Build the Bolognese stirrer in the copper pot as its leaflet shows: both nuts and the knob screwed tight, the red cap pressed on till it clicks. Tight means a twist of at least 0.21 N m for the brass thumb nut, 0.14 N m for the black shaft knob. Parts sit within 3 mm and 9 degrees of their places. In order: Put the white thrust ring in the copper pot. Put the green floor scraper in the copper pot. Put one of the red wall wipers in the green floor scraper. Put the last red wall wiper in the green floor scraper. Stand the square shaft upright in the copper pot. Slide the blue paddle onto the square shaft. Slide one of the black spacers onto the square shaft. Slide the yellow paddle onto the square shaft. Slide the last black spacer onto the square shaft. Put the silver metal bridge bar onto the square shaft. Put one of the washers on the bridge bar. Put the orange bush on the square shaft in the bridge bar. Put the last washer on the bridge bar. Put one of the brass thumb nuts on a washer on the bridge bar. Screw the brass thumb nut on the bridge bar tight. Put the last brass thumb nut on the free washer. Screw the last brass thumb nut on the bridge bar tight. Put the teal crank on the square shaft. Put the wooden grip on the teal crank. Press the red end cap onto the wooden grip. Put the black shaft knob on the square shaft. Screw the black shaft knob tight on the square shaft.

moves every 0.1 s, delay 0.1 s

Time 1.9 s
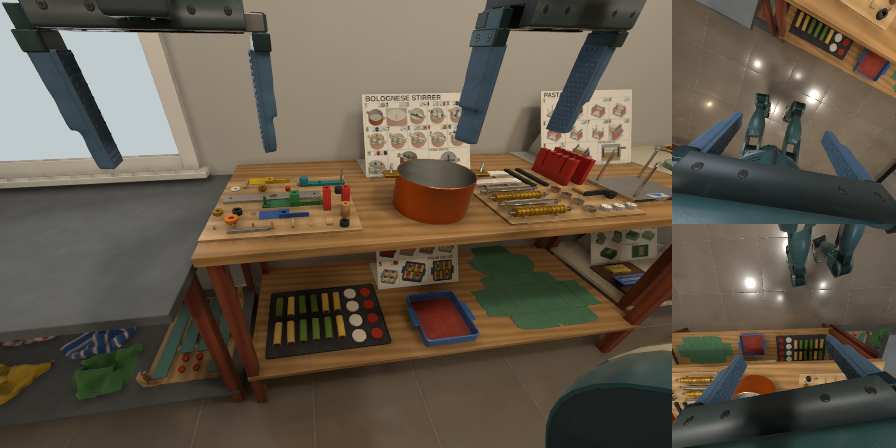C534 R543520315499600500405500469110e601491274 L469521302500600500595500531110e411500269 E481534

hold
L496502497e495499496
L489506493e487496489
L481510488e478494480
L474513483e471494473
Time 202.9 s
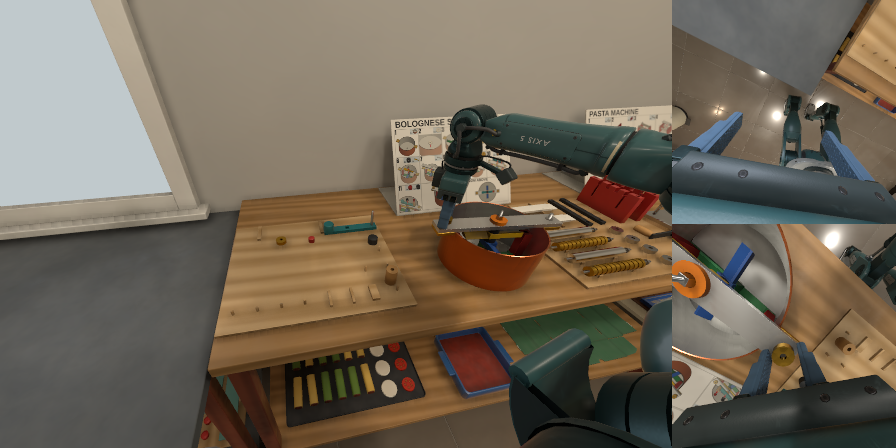C536 R561590371500600500450500413036e604534308 L415547262500600499592500540110e370519209 E476536

R501500500500444501500
R500500500500441501500
R500500500500441500500
R500500500500441500500e500500500
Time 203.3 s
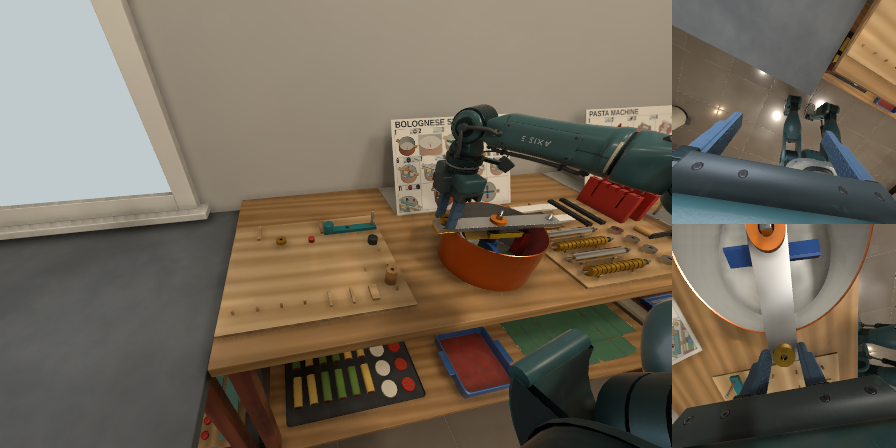C536 R562590371499600500529500404036e604534308 L415547262500600499592500540110e370519209 E476536

R500500500500441500500
R500500500500441501500
R501500500500441501500
R501500500500441501500e500499500
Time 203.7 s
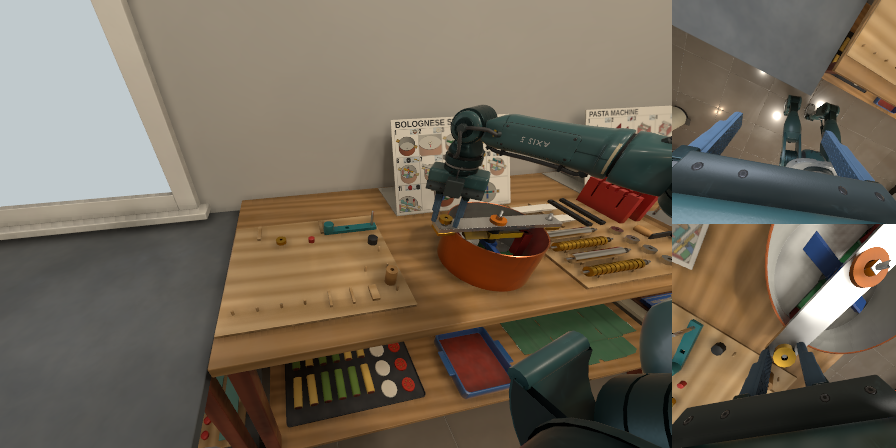C536 R562590371500600500591500459036e604534308 L415547262500600499592500540110e370519209 E476536

R500500500500441500500
R499500501500441500500
R500500500500441500500
R500500500500441501500e500499500
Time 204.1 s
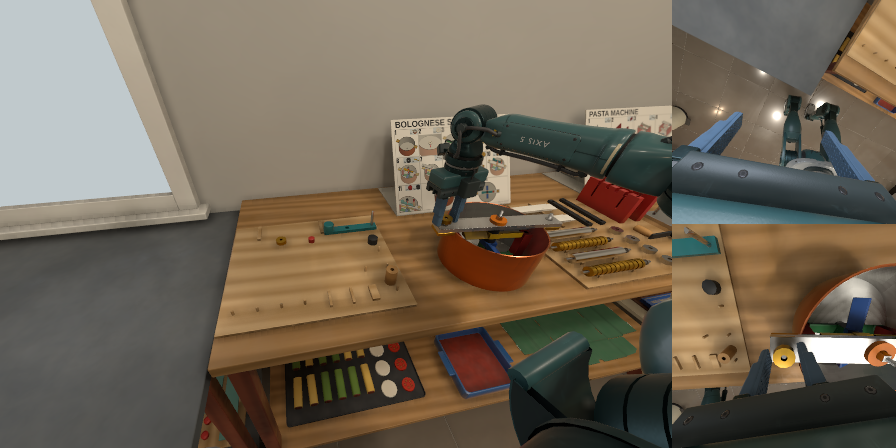C536 R562590371500600500591500542036e604535308 L415547262500600499592500540110e370519209 E476536

R500500500500441501500
R499500501500441501500
R500501500500441500500
R500500500500441500500
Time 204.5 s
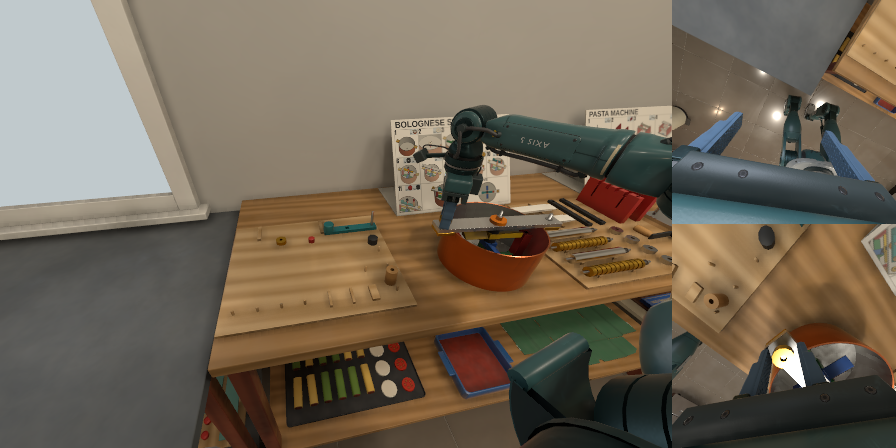C536 R562590371500600500528500596036e604535308 L415548262500600499592500540110e370519209 E476536

R500500500500441500500e499498501
R500500500500441501500
R500499500500441501500
R500500500499445500480
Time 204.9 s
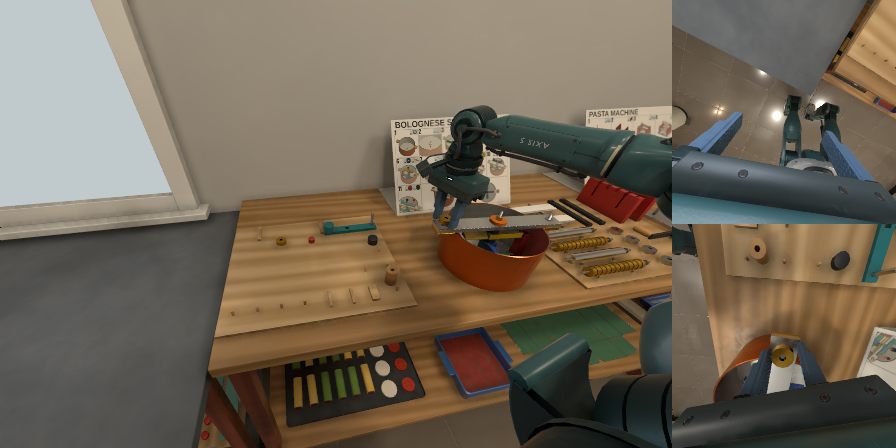C536 R562590371500600500445499584036e604535308 L415548262500600499592500540110e370519209 E476536

R500500500499465500500
hold
R499500501501498500500
R499500501501504500500
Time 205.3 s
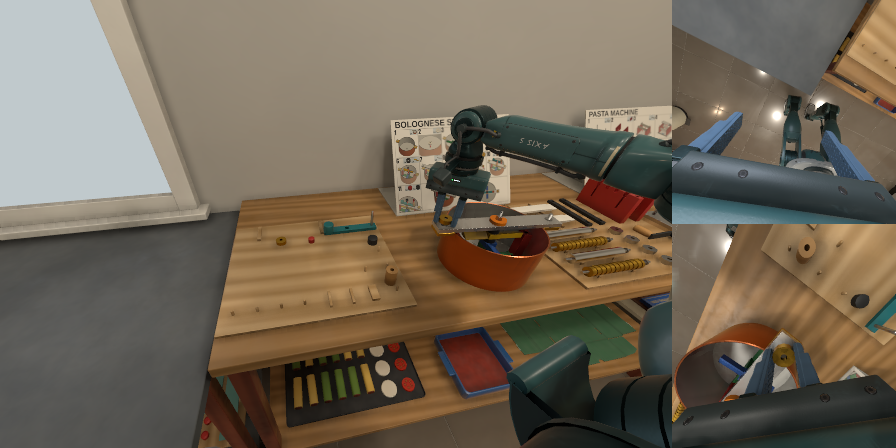C536 R562590371500600499416500554027e604536308 L415548262500600499592500540110e370519209 E476536

R499500501500524500500
R499500501500546500500e500497499
R499500501501557500500
R499500501500559499500
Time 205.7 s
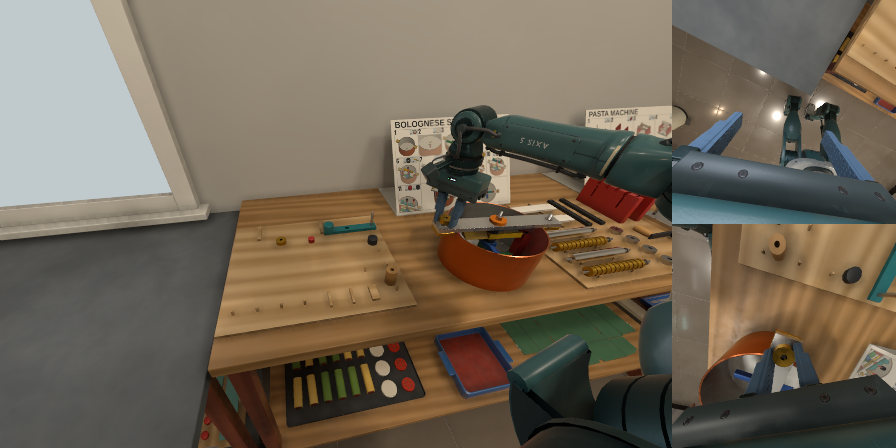C536 R562590371500600500446500584027e604535308 L415548262500600499592500540110e370519209 E476536

R499500501500560500500
R500500501500560500500
R500500501500560499500e500497499
R500500501501560499500
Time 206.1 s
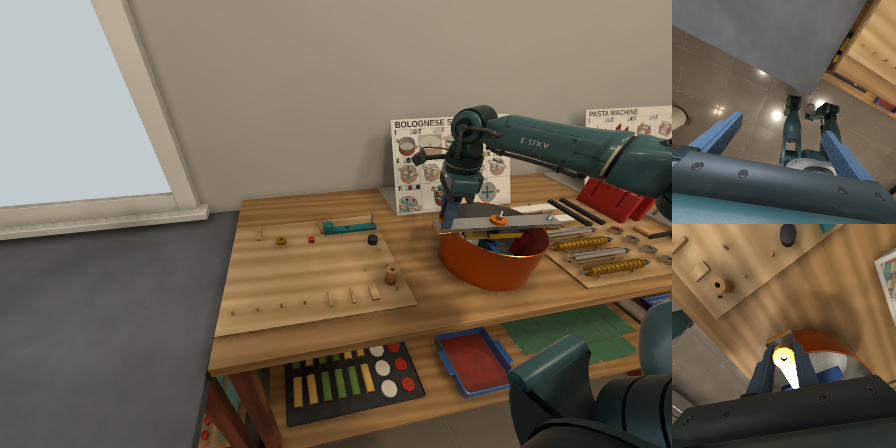C536 R562590371500600500528501596026e604535308 L415547262500600499592500540110e370519209 E476536

R500500501500560499500
R500500501500560499500
R500500501500560499500e500496499
R500500501500560499500
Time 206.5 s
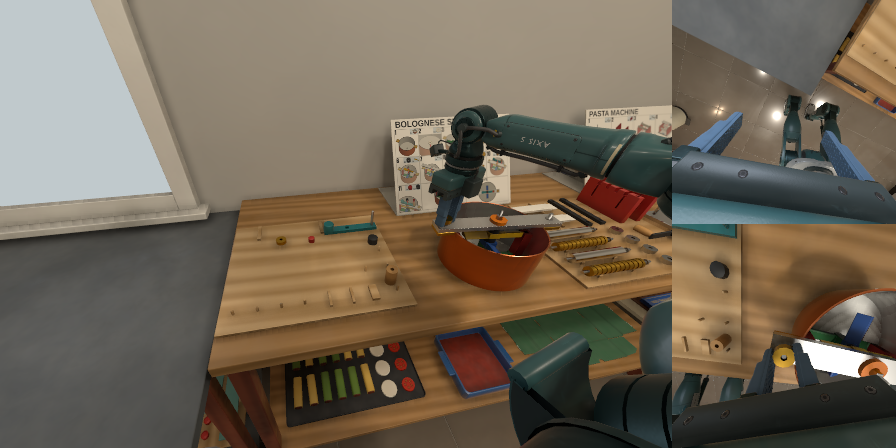C536 R562590371499600499591501542026e604535308 L415547262500600499592500540110e370519209 E476536

R500500501500560499500
R500500500500560499500
R500500500500560498500
R500500500500559498500
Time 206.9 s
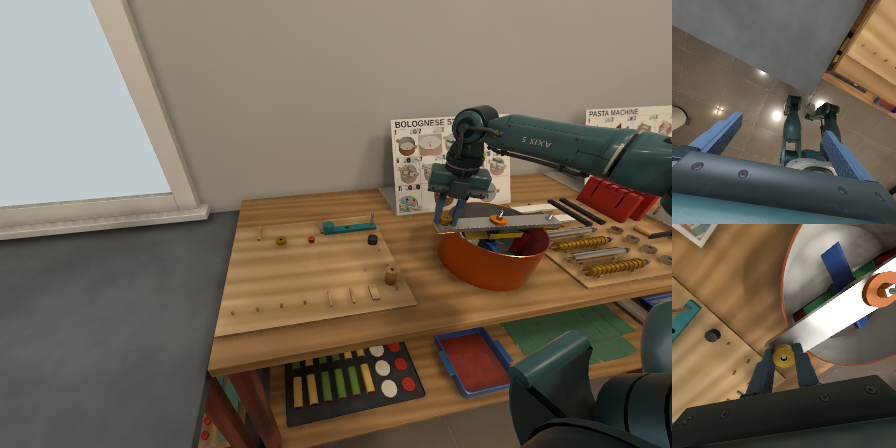C536 R562590370499600500591501458026e604534308 L415547262500600499592500540110e370519209 E476536

R499500500500558499500e498497502
R499500500499559499500
R499500500499559499500
R499500500499559499500
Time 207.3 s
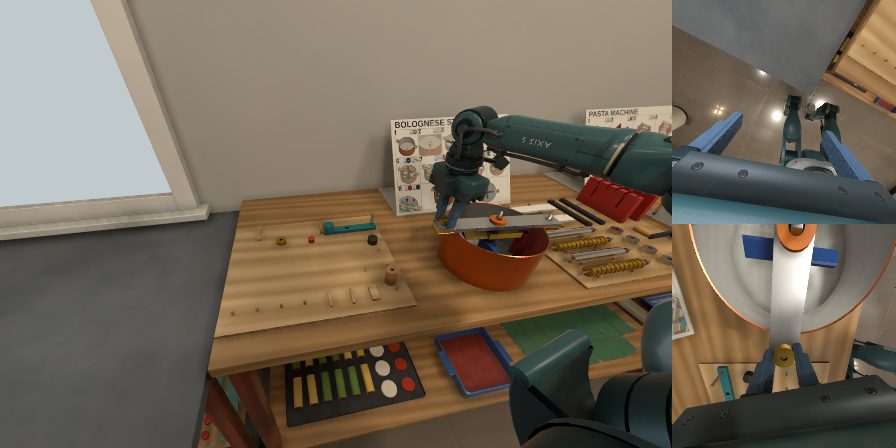C536 R562591371500600500528500404026e604534308 L415547262500600499592500540110e370519209 E476536

R499500500500559499500e499496500
R499500501500555499500
R499500501500535500500
hold
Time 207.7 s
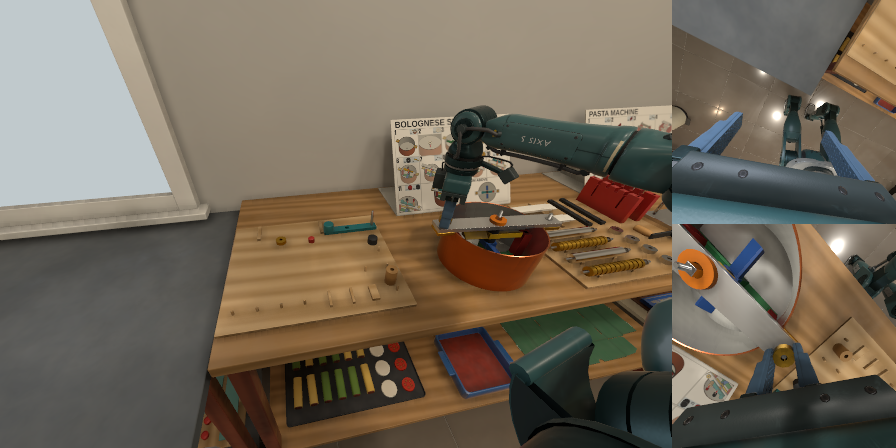C536 R562590371500600500451500413026e604533308 L415547262500600499592500540110e370519209 E476536

R499500501500502500500
hold
R500500500
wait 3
R500500500500500500515
R500500500500500500510
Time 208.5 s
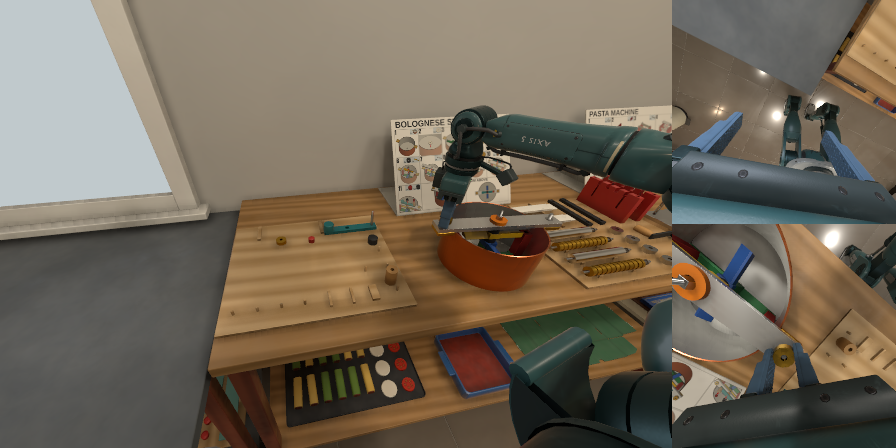C536 R562590370500600500447500415026e604533308 L415547262500600499592500540110e370519209 E476536

hold
hold
R500500500500498500500
R500500500500481500500
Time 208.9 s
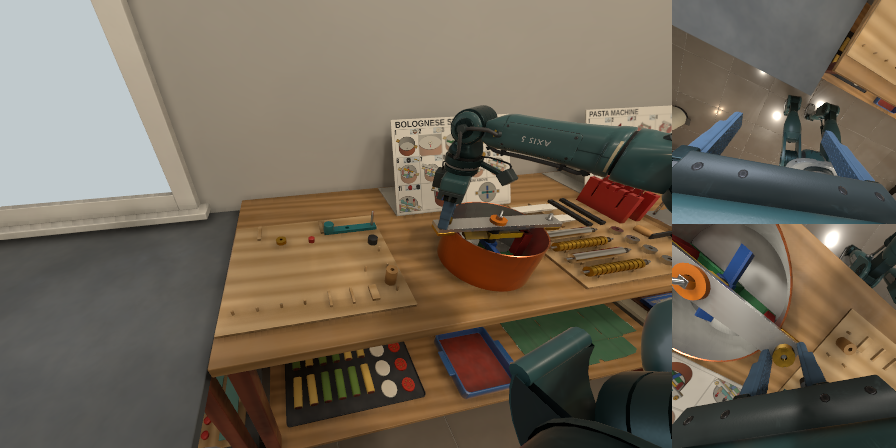C536 R562590370500600500447500416036e604533308 L415547262500600499592500540110e370519209 E476536

R499500500500458501500
R500500500500445501500
R500500500500441500500
R500500500500441500500e499499501
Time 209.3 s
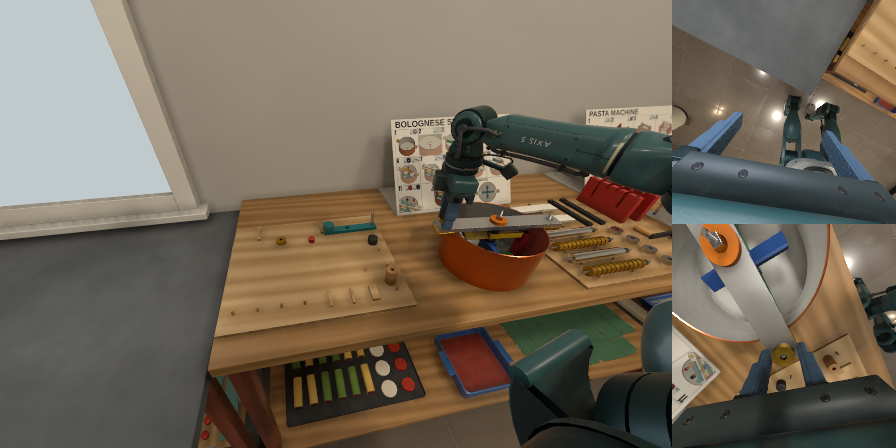C536 R562590370499600500493500400036e604534308 L415547262500600499592500540110e370519209 E476536

R500500500500441500500
R500500501500441501500
R501501500500441501500
R500500500500441500500e499499501
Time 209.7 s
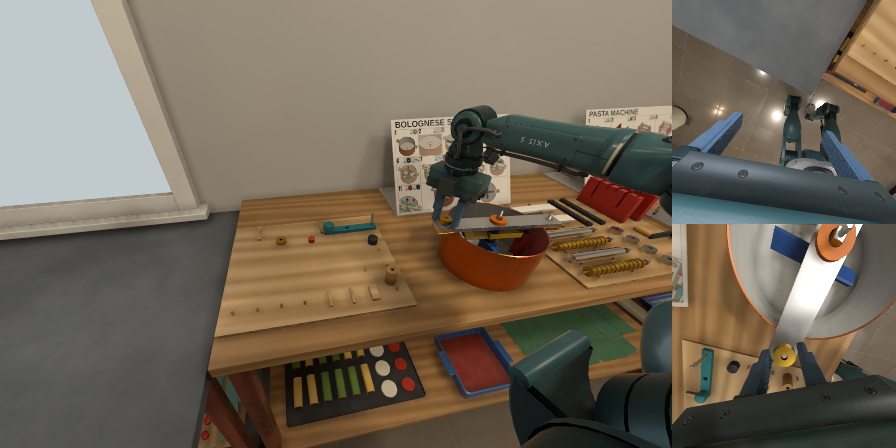C536 R562591371500600500571500430036e604534308 L415547262500600499592500540110e370519209 E476536

R500500500500441500500
R500499501500441501500
R501500500500441501500
R500500500500441500500e500500500
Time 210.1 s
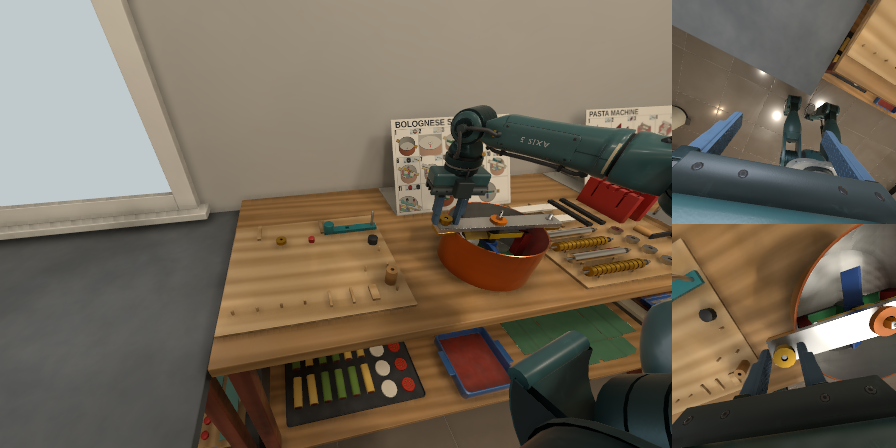C536 R562590371500600500600500508036e604535308 L415547262500600499592500540110e370519209 E476536

R499500500500441500500
R499500501500441501500
R500501500500441501500e500499500
R500500500500441500500
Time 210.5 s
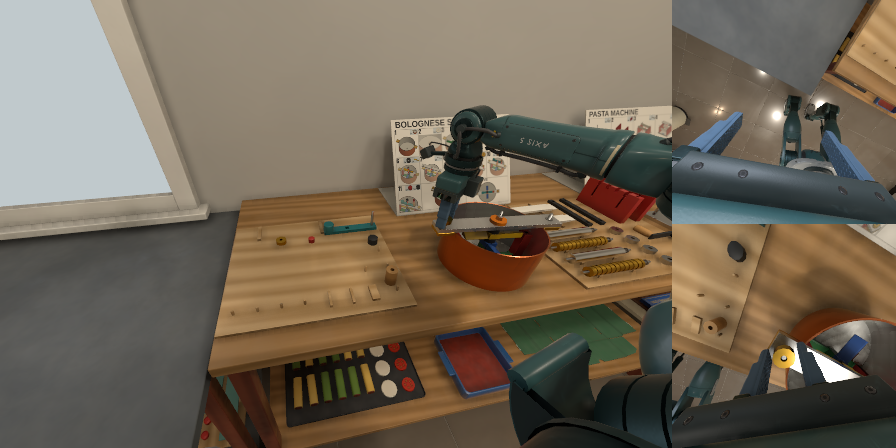C536 R562591371500600500559500581036e604535308 L415548262500600499592500540110e370519209 E476536

R500499500500441500500
R500500500500441500500
R500500500500441501500
R500500499499441501500e499499501
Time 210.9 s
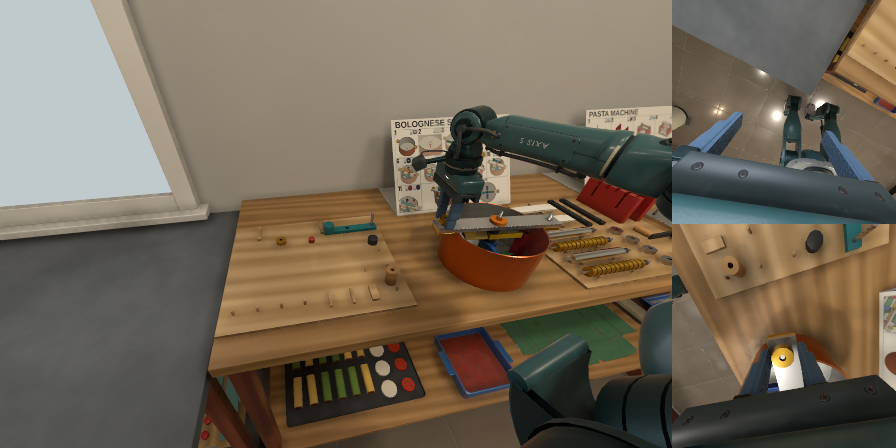C536 R562591371500600500478500598036e604535308 L415548262500600499592500540110e370519209 E476536

R500500500500443500481
R499500500500460500500
R500501500500483500500
hold
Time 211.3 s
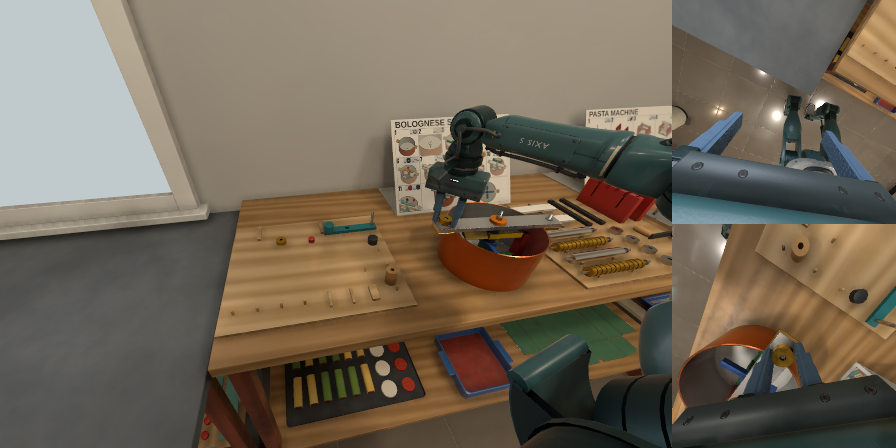C536 R562591371500600500417500556027e604535308 L415548262500600499592500540110e370519209 E476536

R499500501500502500500
R499500501500520500500
R499500501500542500500
R500500501500556500500
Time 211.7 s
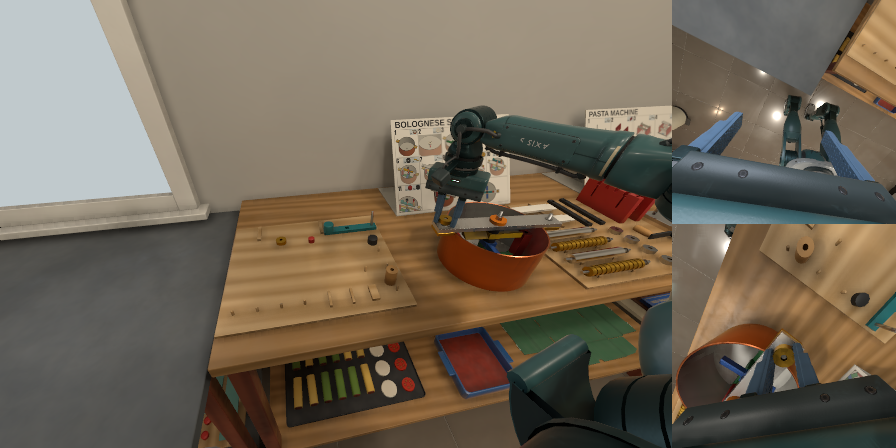C536 R562591371500600500421500562026e604536308 L415548262500600499592500540110e370519209 E476536

R500500501500560499500e500497499
R500500501500560499500
R500500501500560499500
R500500501500560499500
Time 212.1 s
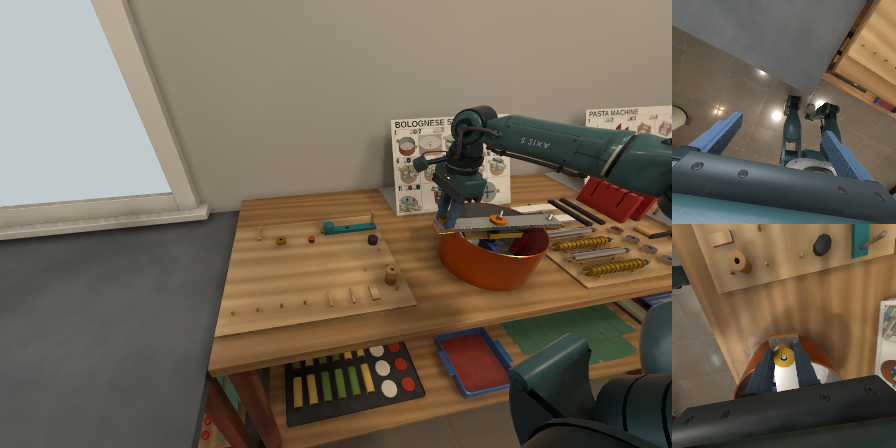C536 R562590371500600500491500600026e604535308 L415547262500600499592500540110e370519209 E476536

R500500501500560499500e498497502
R500500501500561499500
R500500501500561499500
R500500501500560499500
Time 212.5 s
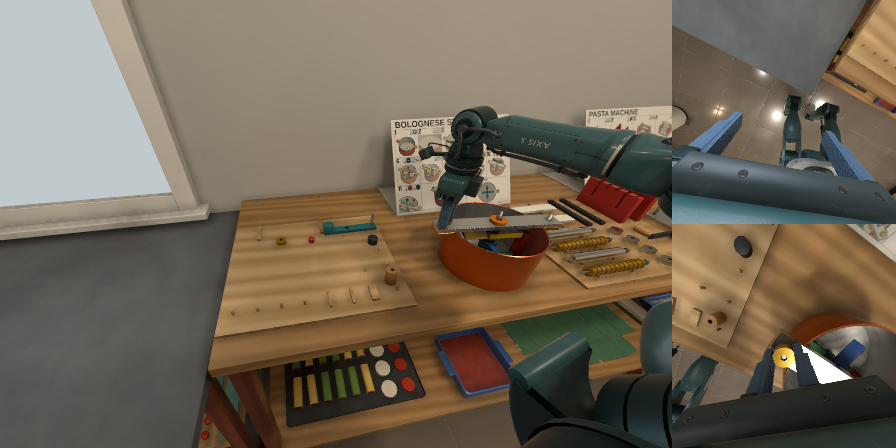C536 R562591371499600500570501572026e604535308 L415547262500600499592500540110e370519209 E476536

R500500500500560499500
R500500500500560499500e500496499
R500500500500559499500
R499500500500559499500
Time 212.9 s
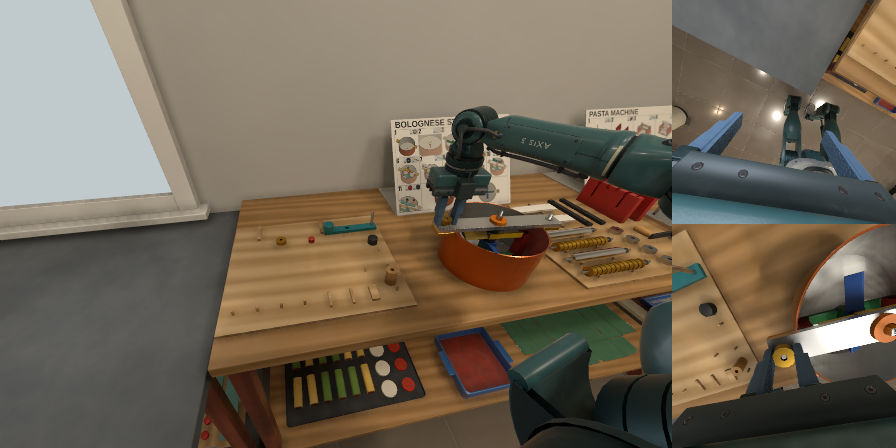C536 R562591371499600500600501493026e604535308 L415547262500600499592500540110e370519209 E476536

R499500500499559499500
R499500500499559499500
R499500500499559499500
R499500500499559499500e498495501
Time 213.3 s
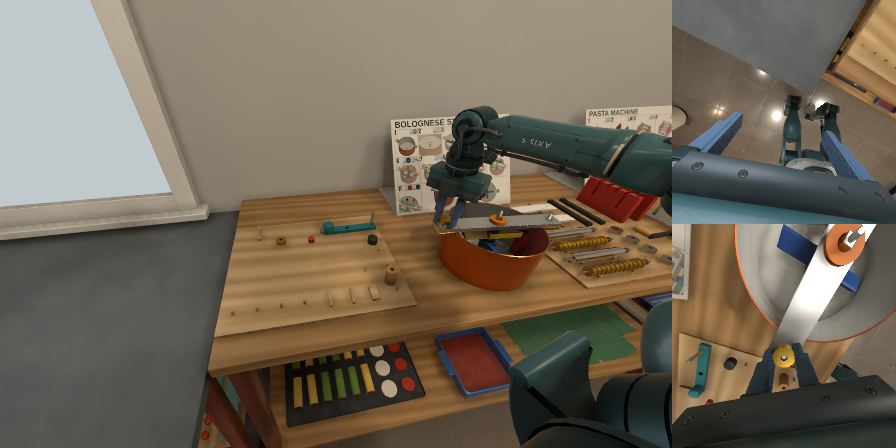C536 R562591371499600500560501420026e604535308 L415547262500600499592500540110e370519209 E476536

R499500500499559499500
R499500500499559499500
R499500501499558499500
R499500501500540499500
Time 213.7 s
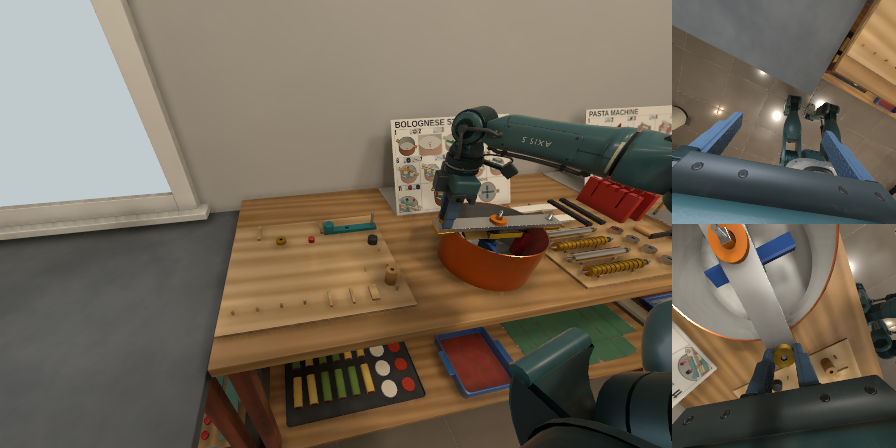C536 R562591371499600500479500402026e604534308 L415547262500600499592500540110e370519209 E476536

R499500501500517500500
hold
hold
R499500501500500500515
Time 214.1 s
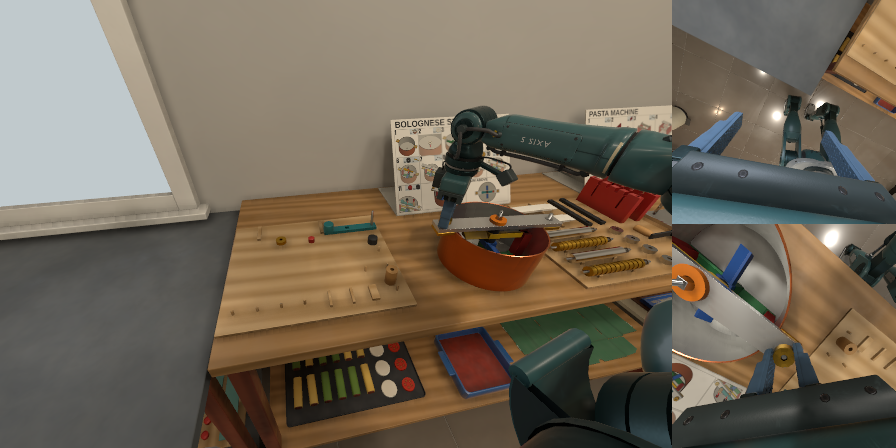C536 R562591371500600500446500416026e604534308 L415547262500600499592500540110e370519209 E476536

R499500501500500500510
hold
hold
R500500500500491500500
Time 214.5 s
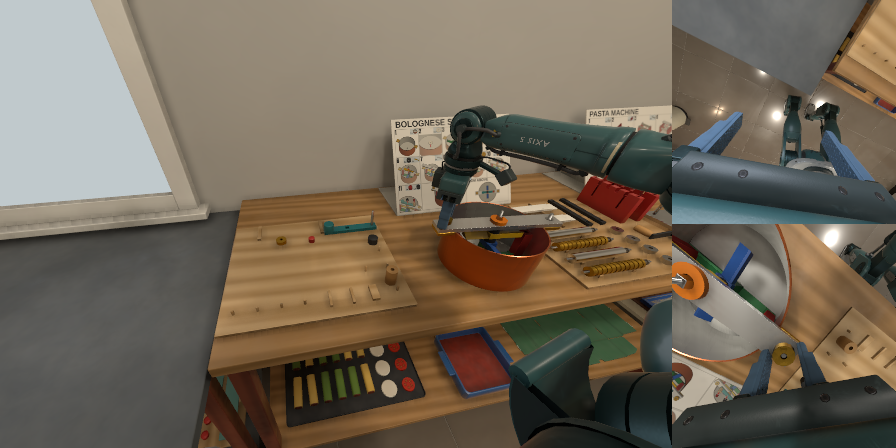C536 R562591371500600500446500416036e604534308 L415547262500600499592500540110e370519209 E476536

R500500499500469500500
R501500499500450501500e501499499
R501501500500442501500
R500500501500441500500
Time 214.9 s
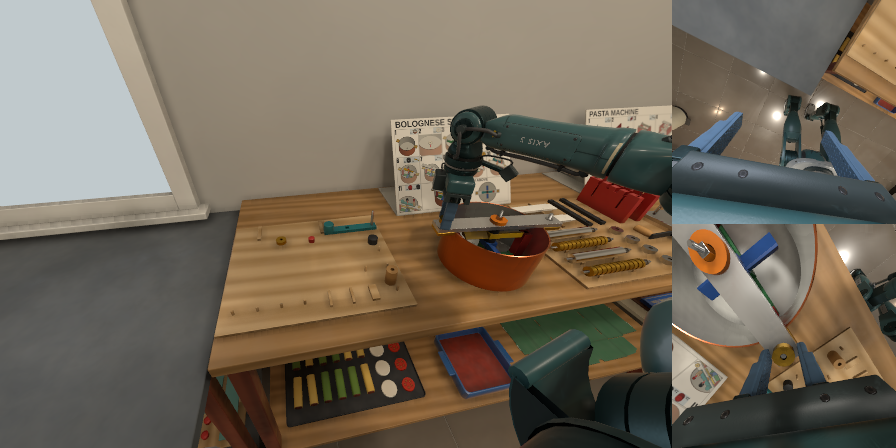C536 R562591370500600500482500402036e604534308 L415547262500600499592500540110e370519209 E476536

R500500500500441500500
R500500500500441500500
R501500500500441501500e500499500
R500500500500441501500
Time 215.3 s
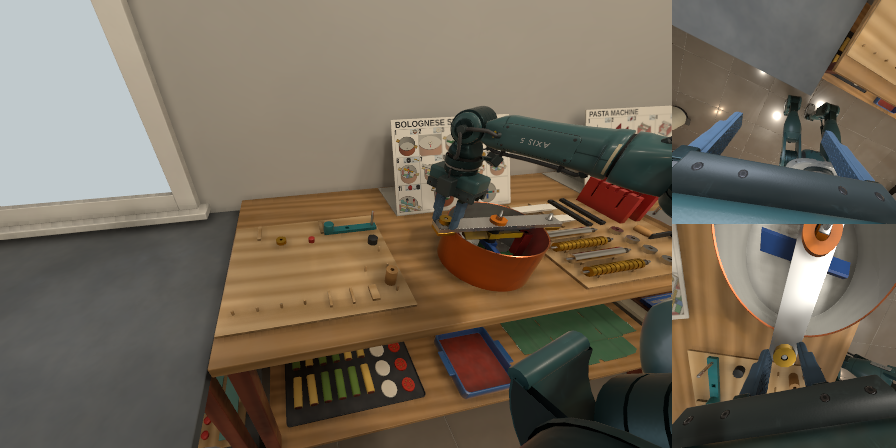C536 R562591371500600500563500422036e604535308 L415547262500600499592500540110e370519209 E476536

R500500500500441501500
R500500500500441500500
R500500500500441500500
R500500500500441500500e500497499
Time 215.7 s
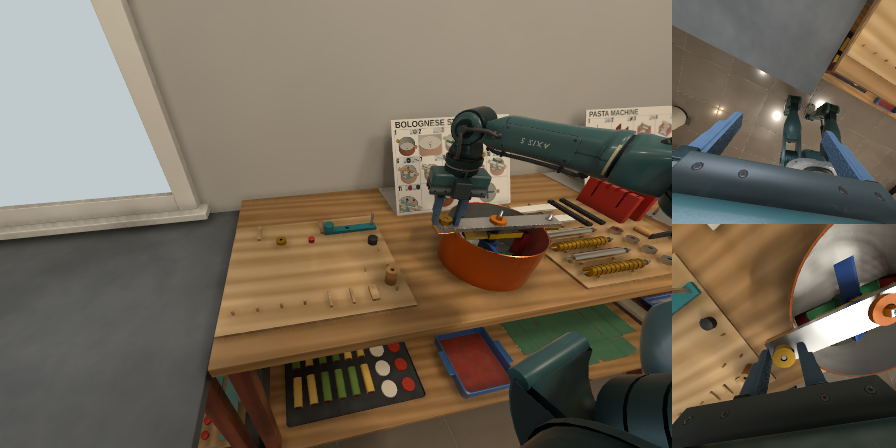C536 R562591371500600500600500496036e604535308 L415548262500600499592500540110e370519209 E476536

R500500500500441501500
R500499501500441501500
R500500500500441500500
R500500500500441500500
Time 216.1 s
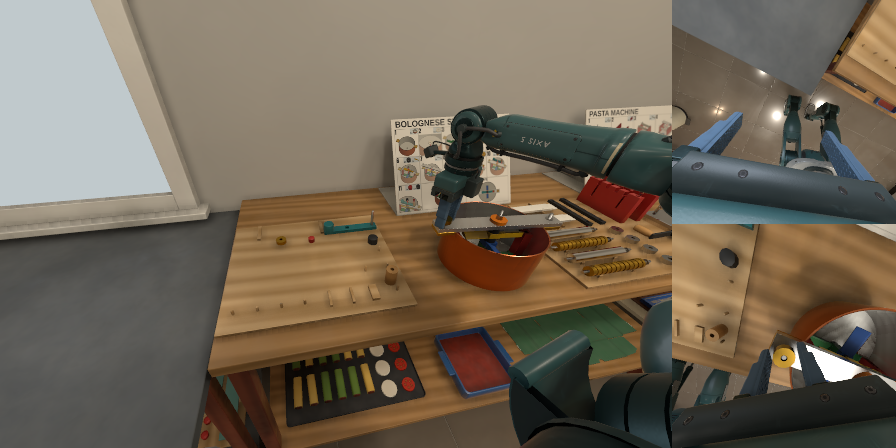C536 R562591371500600500568500573036e604534308 L415547262500600499592500540110e370519209 E476536

R500501500500441501500
R500500500500442501500e500499500
R500500500500441500500
R499499500500441500500
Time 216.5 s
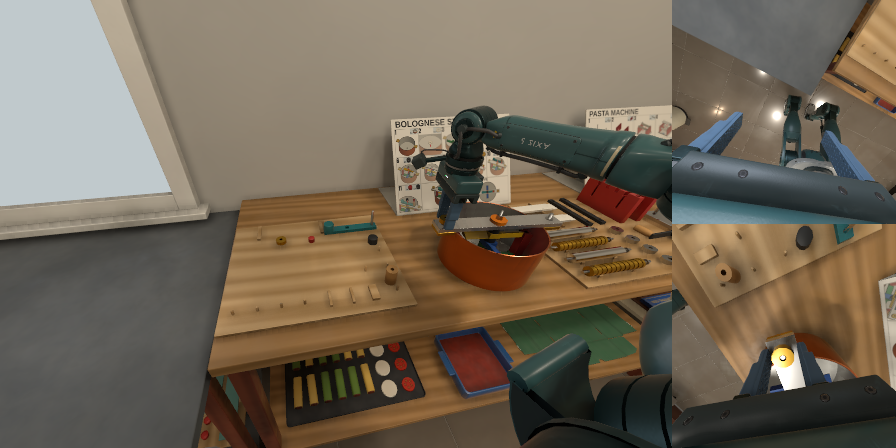C536 R562591371500600500489500599036e604535308 L415547262500600499592500540110e370519209 E476536

R499500500499441500500
R500500500499450500481
R500501500500472500500
R500500500500491501500
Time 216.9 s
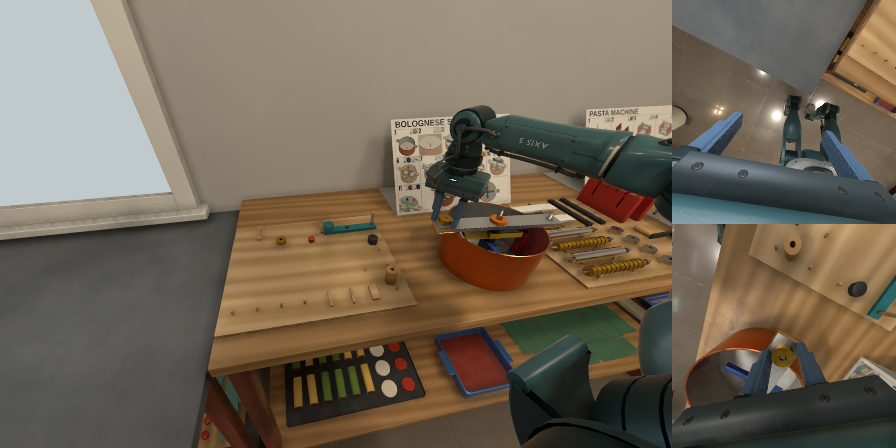C536 R562591371500600500420500560034e604536308 L415547262500600499592500540110e370519209 E476536

hold
hold
hold
R499500501500509500500
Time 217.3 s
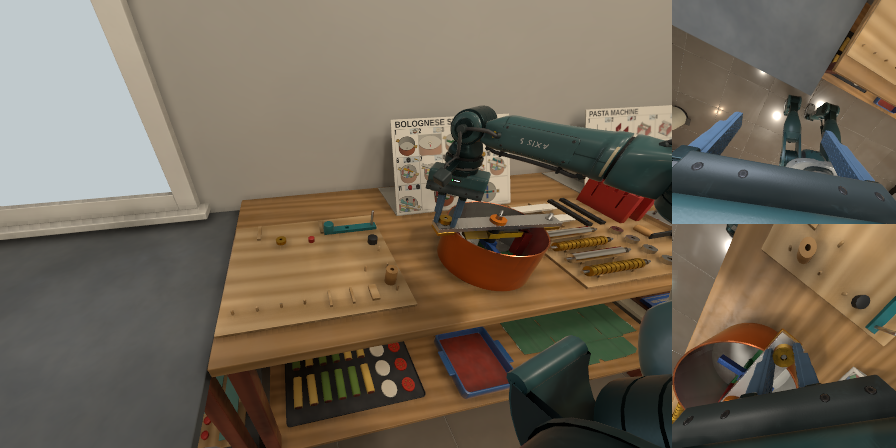C536 R562591371500600500416500554026e604536308 L415547262500600499592500540110e370519209 E476536

R499500501501531500500e499496501
R499500501501550499500
R499500501500559499500
R499500501500560499500
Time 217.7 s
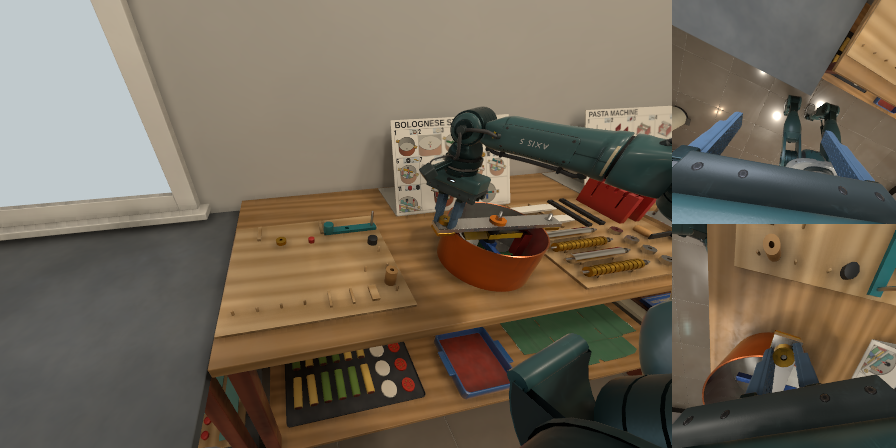C536 R562591371500600500451500587026e604535308 L415548262500600499592500540110e370519209 E476536

R499500501500560499500
R500500501500560499500e500497499
R500500501500559499500
R499500501500559499500
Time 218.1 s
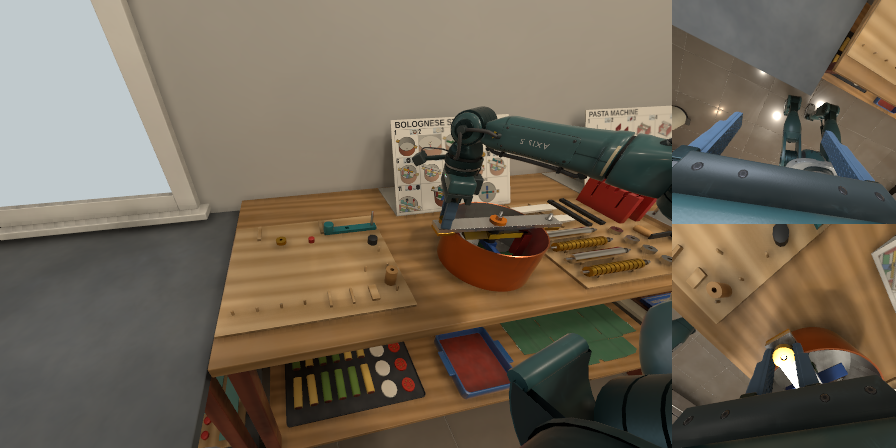C536 R562591371500600500534501594026e604535308 L415548262500600499592500540110e370519209 E476536

R499500501500560499500
R499500501501560499500
R500500501501560499500e499497501
R500500501500560499500
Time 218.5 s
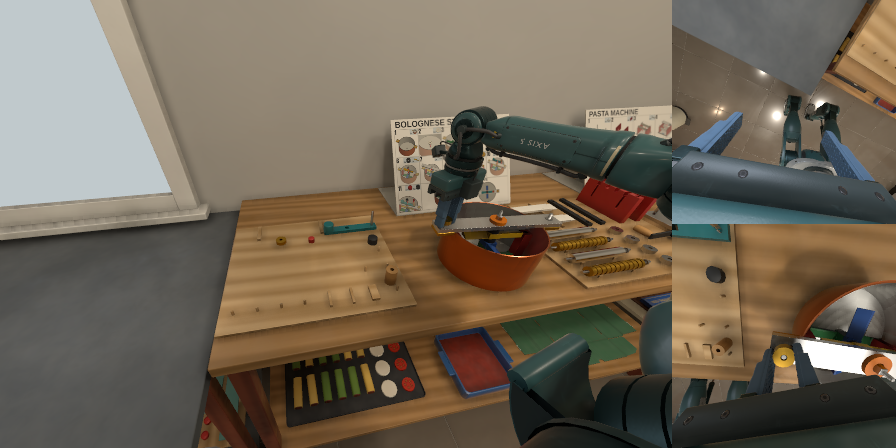C536 R562591370500600500593501536026e604535308 L415547262500600499592500540110e370519209 E476536

R500500501500560499500
R500500501500560499500
R500500501500560499500
R500500501500560498500e498496501
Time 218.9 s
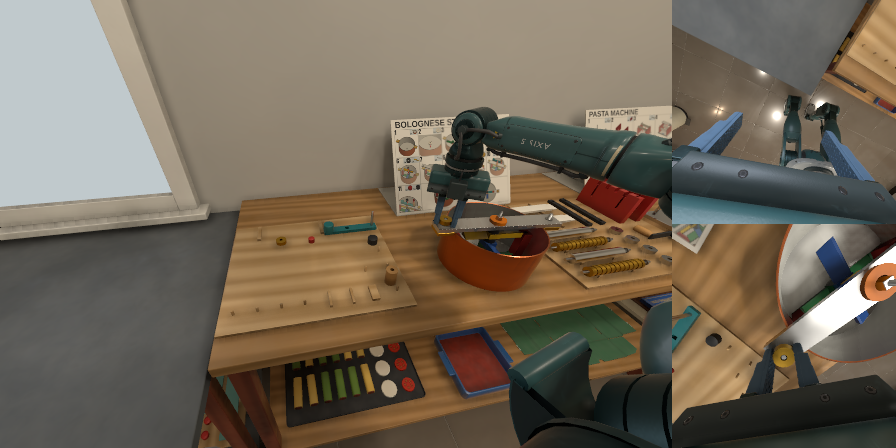C536 R562591370499600500588501453026e604535308 L415548262500600499592500540110e370519209 E476536

R500500501500560498500
R500500501500560499500
R500500501500559499500
R500500501500560499500
